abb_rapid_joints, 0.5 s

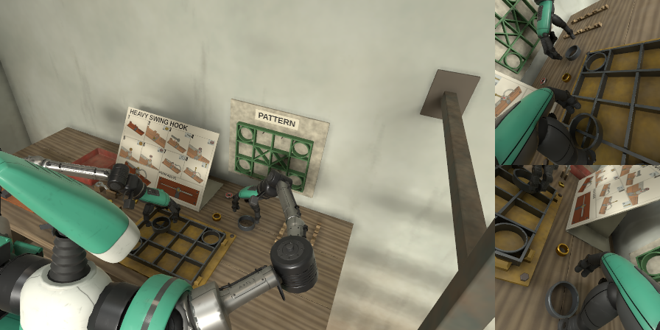R joints -42 126 57 80 137 -60 -55, 625 -252 51, 0 0 -100, 41 91 0, 80, tips 15 -1 124, 24 94 125, 6 94 125, -10 40 66, -21 39 60. L joints 141 42 -112 119 96 -44 23, 493 8 59, 0 0 -100, -58 81 0, 70, tips 15 -5 124, 24 -90 126, 7 -90 125, -10 -40 66, -22 -39 60. Torso joints 101. Base. Camera -197 -429 851, 80 18 -57, 26 -96 6
T_ROB_R: MoveAbsJ [-42.4,126.0,57.3,80.4,137.2,-59.7,-54.8], vmax, fine, tool0;
T_ROB_R: g_MoveTo 79.8;
T_ROB_R: Set_thumb [15.2,-0.8,124.2];
T_ROB_R: Set_index [23.9,94.1,125.1];
T_ROB_R: Set_middle [6.1,94.0,125.5];
T_ROB_R: Set_ring [-9.6,40.4,65.6];
T_ROB_R: Set_little [-21.0,38.9,59.6];
T_ROB_L: MoveAbsJ [140.6,42.3,-112.3,119.4,95.6,-44.3,23.5], vmax, fine, tool0;
T_ROB_L: g_MoveTo 70.2;
T_ROB_L: Set_thumb [15.4,-4.6,124.3];
T_ROB_L: Set_index [23.5,-90.1,125.6];
T_ROB_L: Set_middle [6.6,-89.6,125.3];
T_ROB_L: Set_ring [-9.7,-40.1,66.0];
T_ROB_L: Set_little [-21.7,-38.6,59.8];
Set_torso [100.7];
Set_base [0.0,0.0,0.0];

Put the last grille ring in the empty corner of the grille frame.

T_ROB_R: MoveAbsJ [-42.4,126.0,57.3,80.4,137.2,-59.8,-54.8], vmax, fine, tool0;
T_ROB_R: Set_thumb [15.2,-1.0,124.2];
T_ROB_R: Set_index [23.9,94.3,125.1];
T_ROB_R: Set_middle [6.1,94.9,125.5];
T_ROB_R: Set_ring [-9.7,40.0,65.0];
T_ROB_R: Set_little [-20.8,39.2,59.7];
T_ROB_L: MoveAbsJ [139.8,42.1,-113.2,119.8,93.8,-43.2,24.6], vmax, fine, tool0;
T_ROB_L: g_MoveTo 60.1;
T_ROB_L: Set_thumb [14.4,-6.5,124.3];
T_ROB_L: Set_index [23.5,-82.2,125.6];
T_ROB_L: Set_middle [6.6,-79.9,125.3];
T_ROB_L: Set_ring [-9.7,-40.1,66.1];
T_ROB_L: Set_little [-21.5,-38.6,59.9];
Set_base [0.0,0.1,0.0];
